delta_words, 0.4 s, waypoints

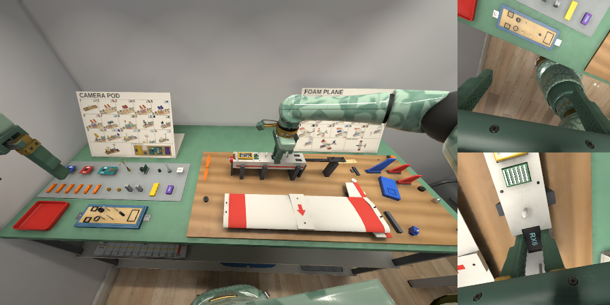R 188 443 403, -1 100 1, 3 -1 100, 21. L -379 235 165, 0 100 0, 99 0 14, 110. Base. Head -8 46. Camera 564, 0 72 69, 100 0 0

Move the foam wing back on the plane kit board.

R down 1 tipaway 0 open 29 L right 0
